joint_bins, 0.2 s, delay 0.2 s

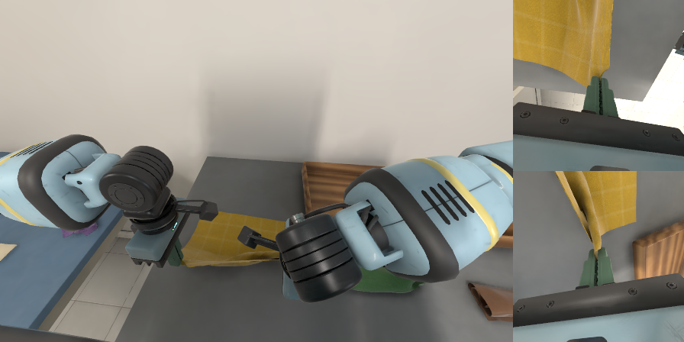R joints 122 18 -103 133 69 -86 27, 358 -40 115, 40 1 -92, 92 1 40, 2. L joints 105 52 -83 135 93 -95 -7, 328 195 121, -8 1 -100, -100 0 8, 2. Torso joints 451. Base. Head 7 41. Camera 171 10 513, 74 9 -66, 12 -99 0

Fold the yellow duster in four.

128 129 125 128 119 130 124 7 128 127 129 118 127 128 126 7 128 128 128 128 128 128
